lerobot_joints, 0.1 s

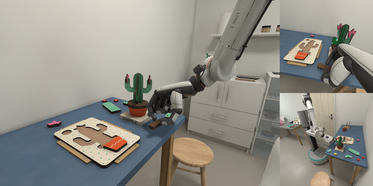R joints 31 21 135 80 48 -120, 513 -43 47, 2 47 -88, 100 4 5, 5, tips 24 47 155, 25 83 157, 9 62 93, -14 58 83, -31 58 75. Torso joints 516. Base. Camera 178 367 319, 70 -66 -28, -68 -73 2
{"j1.pos": 30.8, "j2.pos": 21.3, "j3.pos": 134.9, "j4.pos": 80.0, "j5.pos": 48.1, "j6.pos": -120.1, "grip.pos": 3, "thumb_x.pos": 24.4, "thumb_y.pos": 46.6, "thumb_z.pos": 155.1, "index_x.pos": 25.5, "index_y.pos": 82.7, "index_z.pos": 157.2, "middle_x.pos": 8.9, "middle_y.pos": 62.2, "middle_z.pos": 93.4, "ring_x.pos": -13.8, "ring_y.pos": 58.2, "ring_z.pos": 83.2, "little_x.pos": -30.5, "little_y.pos": 58.0, "little_z.pos": 75.1, "t1.pos": 515.6, "forward.pos": 0.0, "left.pos": 0.0, "turn_left.pos": 0.0}

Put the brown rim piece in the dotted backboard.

{"j1.pos": 23.7, "j2.pos": 19.1, "j3.pos": 138.1, "j4.pos": 85.5, "j5.pos": 46.1, "j6.pos": -120.8, "grip.pos": 0, "thumb_x.pos": 25.5, "thumb_y.pos": 58.5, "thumb_z.pos": 149.9, "index_x.pos": 27.6, "index_y.pos": 72.3, "index_z.pos": 151.9, "middle_x.pos": 8.9, "middle_y.pos": 62.2, "middle_z.pos": 90.6, "ring_x.pos": -14.3, "ring_y.pos": 59.2, "ring_z.pos": 80.1, "little_x.pos": -30.3, "little_y.pos": 58.5, "little_z.pos": 73.2, "t1.pos": 515.5, "forward.pos": 0.0, "left.pos": 0.0, "turn_left.pos": 0.0}
